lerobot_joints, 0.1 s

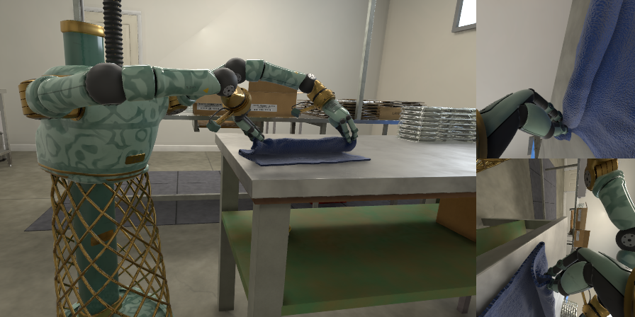R joints 99 4 89 68 -44 -47 -102, 412 159 857, 44 54 -72, -74 67 5, 0, tips 10 35 104, 23 41 105, 3 40 104. L joints 118 9 -47 51 -93 50 62, 584 370 855, 41 40 -82, -76 65 -5, 0, tips 12 -29 106, 19 -41 105, 4 -41 106. Torso joints 500. Camera 785 -483 969, -54 81 -22, 82 56 4
{"right_j1.pos": 99.3, "right_j2.pos": 3.6, "right_j3.pos": 89.2, "right_j4.pos": 68.1, "right_j5.pos": -44.0, "right_j6.pos": -47.0, "right_j7.pos": -102.1, "right_grip.pos": 0, "right_thumb_x.pos": 9.5, "right_thumb_y.pos": 34.7, "right_thumb_z.pos": 104.2, "right_index_x.pos": 22.8, "right_index_y.pos": 40.8, "right_index_z.pos": 105.1, "right_middle_x.pos": 3.1, "right_middle_y.pos": 39.8, "right_middle_z.pos": 104.2, "left_j1.pos": 118.5, "left_j2.pos": 8.7, "left_j3.pos": -47.5, "left_j4.pos": 50.6, "left_j5.pos": -93.1, "left_j6.pos": 49.7, "left_j7.pos": 62.3, "left_grip.pos": 0, "left_thumb_x.pos": 12.2, "left_thumb_y.pos": -28.7, "left_thumb_z.pos": 105.7, "left_index_x.pos": 19.1, "left_index_y.pos": -40.7, "left_index_z.pos": 105.0, "left_middle_x.pos": 4.4, "left_middle_y.pos": -41.3, "left_middle_z.pos": 105.7, "t1.pos": 500.0}

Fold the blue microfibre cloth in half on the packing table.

{"right_j1.pos": 104.0, "right_j2.pos": 2.3, "right_j3.pos": 90.1, "right_j4.pos": 68.0, "right_j5.pos": -42.5, "right_j6.pos": -48.0, "right_j7.pos": -98.4, "right_grip.pos": 0, "right_thumb_x.pos": 14.5, "right_thumb_y.pos": 52.2, "right_thumb_z.pos": 97.2, "right_index_x.pos": 16.8, "right_index_y.pos": 30.3, "right_index_z.pos": 100.4, "right_middle_x.pos": 3.8, "right_middle_y.pos": 35.5, "right_middle_z.pos": 101.8, "left_j1.pos": 122.9, "left_j2.pos": 9.1, "left_j3.pos": -50.4, "left_j4.pos": 51.4, "left_j5.pos": -95.7, "left_j6.pos": 53.8, "left_j7.pos": 64.3, "left_grip.pos": 0, "left_thumb_x.pos": 14.2, "left_thumb_y.pos": -51.5, "left_thumb_z.pos": 97.3, "left_index_x.pos": 16.3, "left_index_y.pos": -29.9, "left_index_z.pos": 99.9, "left_middle_x.pos": 3.9, "left_middle_y.pos": -35.2, "left_middle_z.pos": 102.3, "t1.pos": 500.0}
